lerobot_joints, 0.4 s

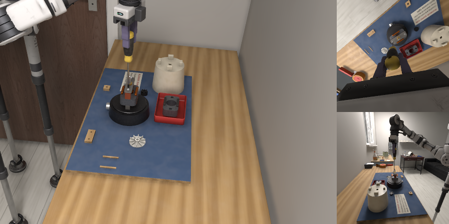R joints 58 110 -65 103 -64 108 54, 668 -17 323, 0 0 -100, 1 100 0, 32. Torso joints 602. Base. Camera 1122 -900 827, -26 75 -61, 92 38 8
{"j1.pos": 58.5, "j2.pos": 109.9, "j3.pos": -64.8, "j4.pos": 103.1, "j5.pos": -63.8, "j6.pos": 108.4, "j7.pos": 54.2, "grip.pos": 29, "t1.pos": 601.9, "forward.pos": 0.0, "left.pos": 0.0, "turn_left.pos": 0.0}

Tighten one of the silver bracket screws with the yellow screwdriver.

{"j1.pos": 58.7, "j2.pos": 110.4, "j3.pos": -65.0, "j4.pos": 103.1, "j5.pos": -63.1, "j6.pos": 108.0, "j7.pos": 1.0, "grip.pos": 20, "t1.pos": 600.9, "forward.pos": -0.1, "left.pos": -0.2, "turn_left.pos": 0.0}
